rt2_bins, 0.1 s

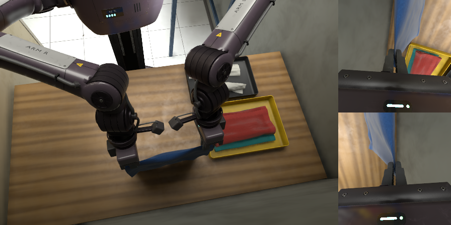R 593 -97 345, 37 -2 -93, 93 -5 37, 4. L 605 118 345, 37 -1 -93, -93 5 -37, 4. Base. Camera 693 -45 1012, -30 13 -94, 30 95 3

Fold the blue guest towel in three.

0 128 128 128 128 128 128 255 128 128 128 128 128 128 255 128 128 128
